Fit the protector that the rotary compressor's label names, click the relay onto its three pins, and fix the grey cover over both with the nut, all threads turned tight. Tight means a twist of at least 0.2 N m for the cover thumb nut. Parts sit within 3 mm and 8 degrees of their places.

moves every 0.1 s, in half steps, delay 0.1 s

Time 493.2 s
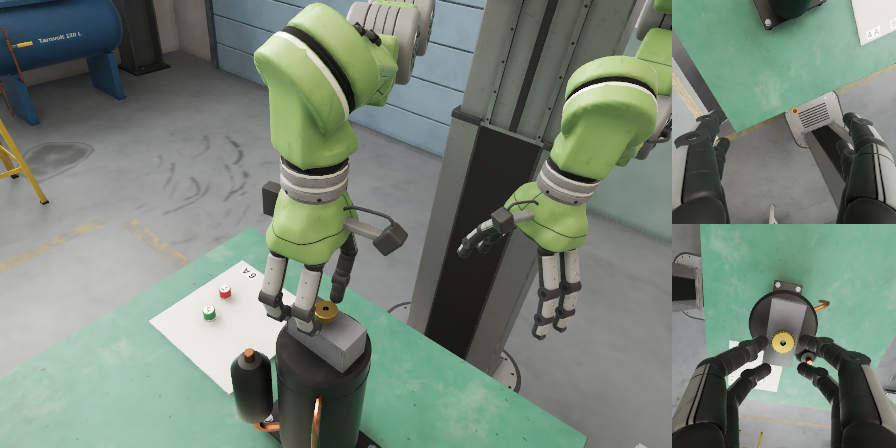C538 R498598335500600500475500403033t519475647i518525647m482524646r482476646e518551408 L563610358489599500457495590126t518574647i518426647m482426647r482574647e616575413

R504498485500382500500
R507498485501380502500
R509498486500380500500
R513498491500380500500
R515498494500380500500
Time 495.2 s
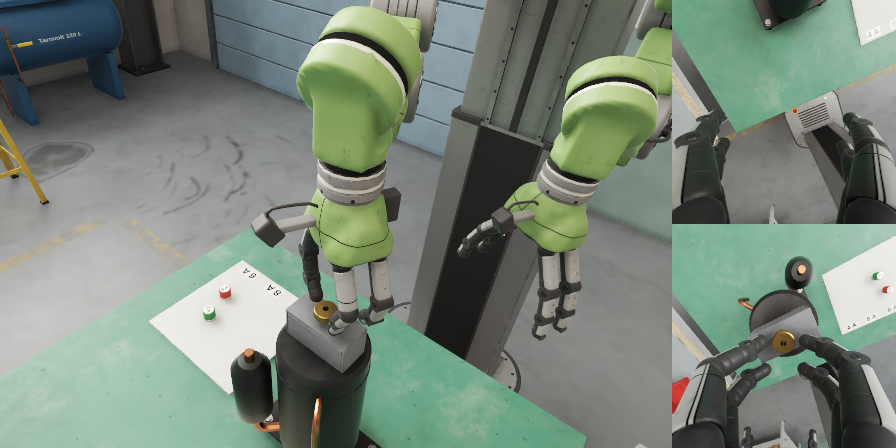C538 R506598336500600500455500589033t519475647i518525647m482524646r482476646e521563406 L563610358489599500457495590126t518574647i518426647m482426647r482574647e616575413

Re501480509
hold
hold
R502498503500504500500t500504500i500497500m500498501r500502501
R501498502500510500500t500509500i500491500m500492501r500508501
R503498500500522500500t500504500i500497500m500497500r500503500e501490502 Le499502498
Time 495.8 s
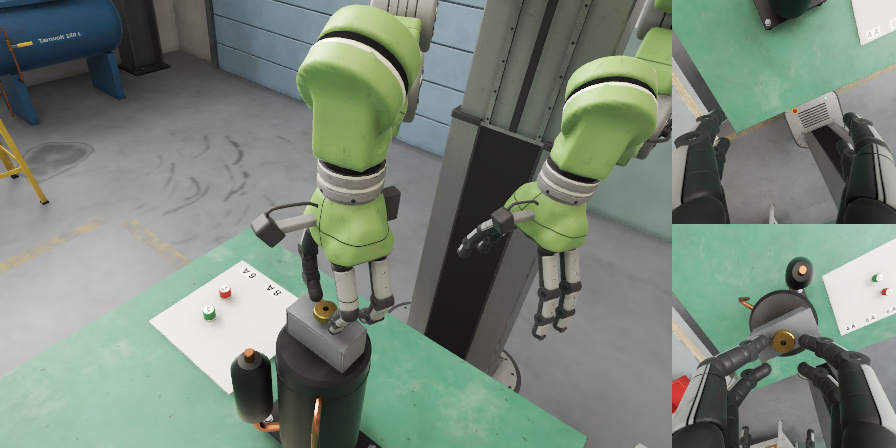C538 R506598336500600500458500591026t519479647i518522647m482522647r482478647e521563406 L563610358489599500457495590126t518574647i518426647m482426647r482574647e616575413

R503498498498538501500t500506498i500492498m500492498r500508498
R503500493498572501500t500508496i500488495m500489495r500511495
R502500489500602500500t500510495i500485494m500486494r500514494
R497498485500618500500t500510496i500487495m500490496r500510496
R494498485500622500500t500511497i500487496
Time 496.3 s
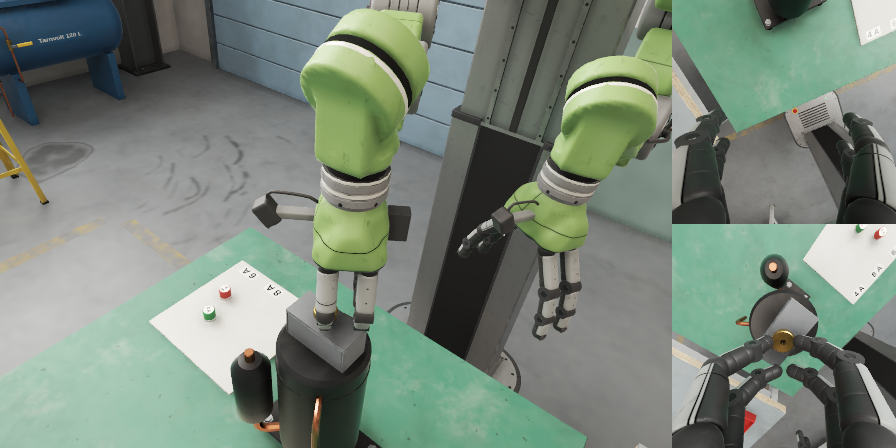C538 R507598333500600500525500597019t519482646i518517645m482507642r482493642e521558405 L563610358489599500457495590126t518574647i518426647m482426647r482574647e616575413

R491498487497622500500
R486498490497622500500m500498500
R484498494499622498500i500486495
R483498497500622500500
R483498500500622500500
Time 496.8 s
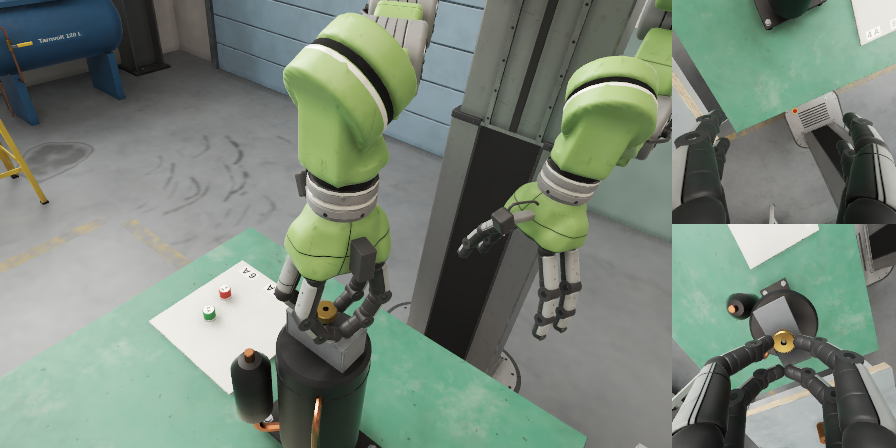C538 R503598329500600500597500524019t518483646i518518646m482507642r482493642e520551403 L563610358489599500457495590126t518574647i518426647m482426647r482574647e616575413

R482498506500622500500
R483498510499622498500
R485498513499622498500
R487498517500622500500
R490500520500622500500
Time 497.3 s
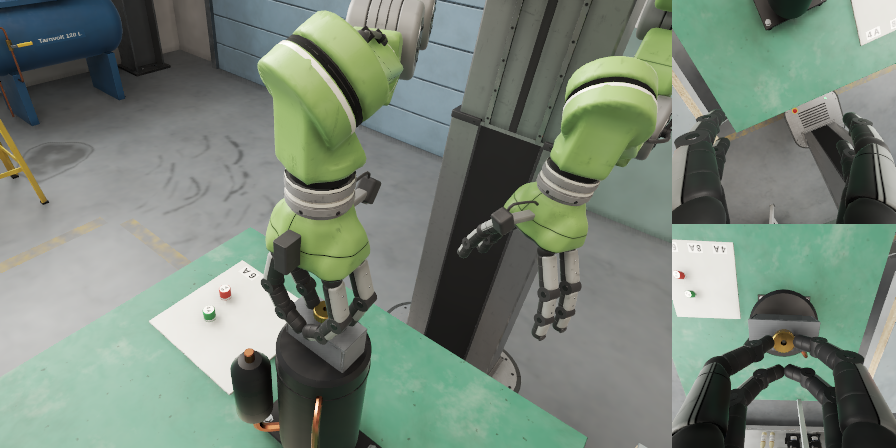C538 R499598331500600500567500426019t518483646i518518646m482507642r482493642e518546405 L563610358489599500457495590126t518574647i518426647m482426647r482574647e616575413

R492500520500622500500
R498498521500622500500e499498516
R501498522500622500500e502502516 Le499504498
R505500521499622498500e503508518
R510500520499622498500
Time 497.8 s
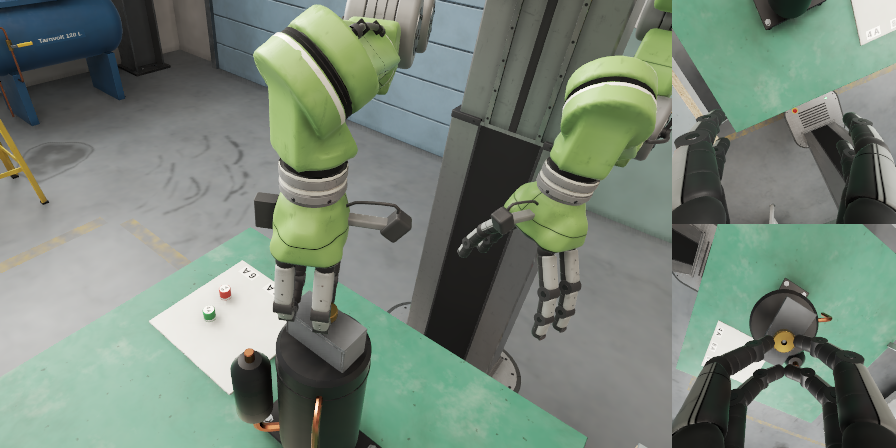C538 R498598335500600500466500406019t518483646i518518646m482507642r482493642e518545410 L563610358489599500457495590126t518574647i518426647m482426647r482574647e616576413

R513498518500622500500e508504514
R515498514500622500500e507508510
R517500510500622500500e507508507
R517500507500622500500e509502506
R520498503500622500500e507502503
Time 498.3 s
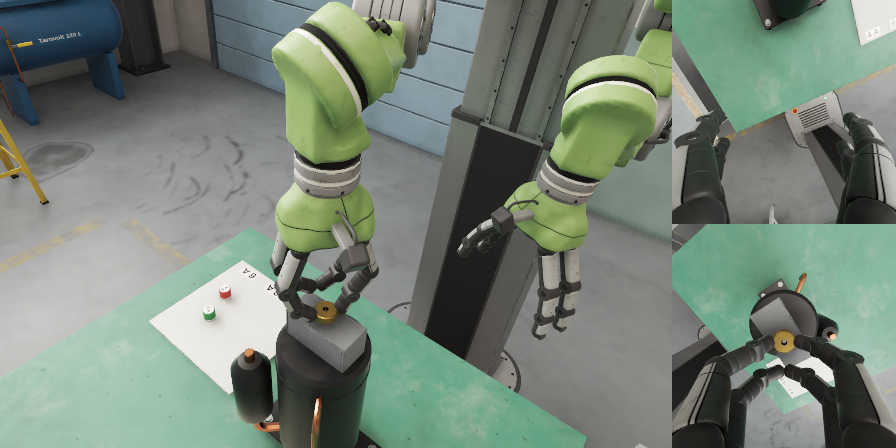C538 R502598338499600500400499496019t518483646i518518646m482507642r482493642e520546413 L563610358489599500457495590126t518574647i518426647m482426647r482574647e616576413

R519500499499624498500
R518500497499620498500e506494498
R514498495500602500500e504496495
R509500496500578500500
R504500499500546500500
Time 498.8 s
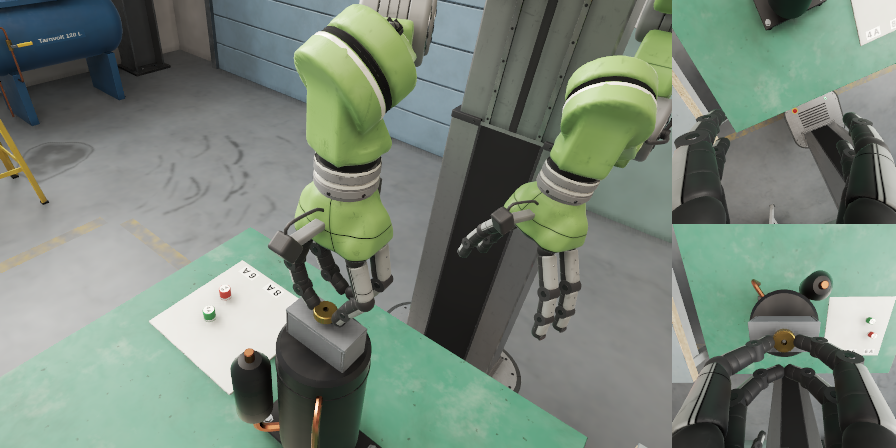C538 R506598337500600500430500571019t518483646i518518646m482507642r482493642e522545412 L563610358489599500457495590126t518574647i518426647m482426647r482574647e616576413

Rt500506498i499490497m500502501r500498501e501476502 Le499502498
Rt500505498i499491498m500504502r500497502
Rt500504498i499493498m500505502r500496502
Ri499494498m500504501r500496501
Rt500504499i499496499r500498501
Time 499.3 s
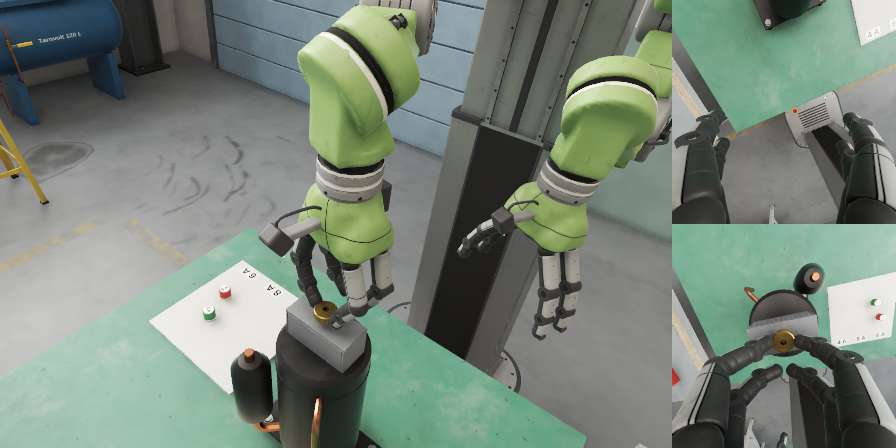C538 R506598337500600500436500577020t518482646i518518646m482511644r482489644e522542412 L563610358489599500457495590126t518574647i518426647m482426647r482574647e616576413

R500498503500496500500t500502500i500499500m500499500r500501500
R500498503500490500500t500500501i500501500e499514498 Le501494502
R496500505500468500500t500499500i500501500m500499500r500501499e497522500
R493500507500442500500t500498500i500502500m500501500r500499500
R487498509500412500500t500497500i500502500m500503500r500497500
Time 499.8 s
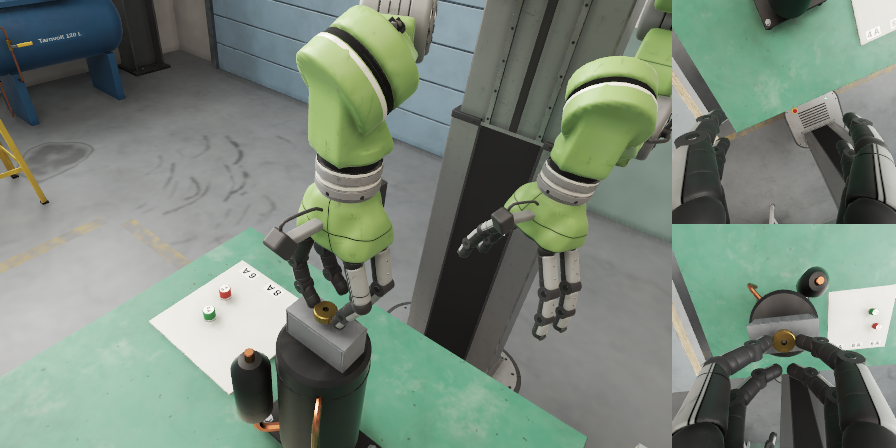C538 R505599337500600500420500561024t518480647i518520647m482511644r482490644e522545412 L563610358489599500457495590126t518574647i518426647m482426647r482574647e616576413

R484498509500392500500t500495500i500505500m500508501r500492501
R483498507500382500500m500510502r500490502
R484498504500380500500i500502500m500509502r500491502
R482498498500380500500t500500499m500506502r500493502
R484500494500380500500m500504501e490522485 Le499498498
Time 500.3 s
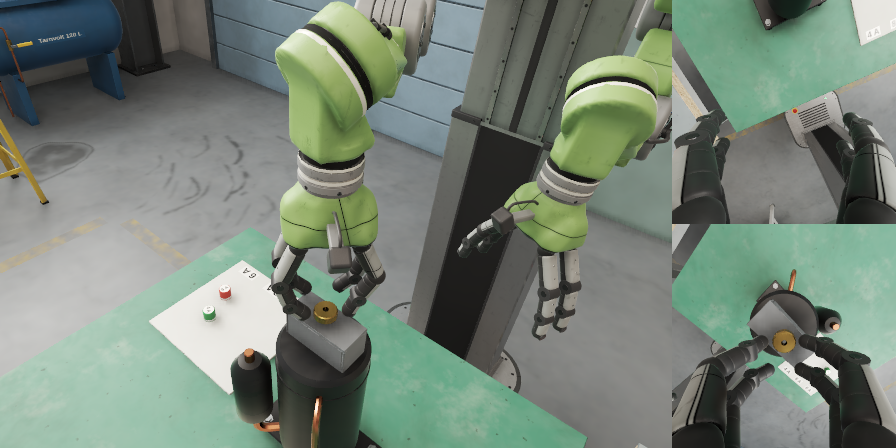C538 R501598338500600500406500465033t518475647i518524647m482522646r482479646e520549412 L563610358489599500457495590126t518574647i518426647m482426647r482574647e616576413

R486498491498380501500
R487498489498380501500
R491496487501380502500r500499500
R495498486501380502500
R501498484500382500500
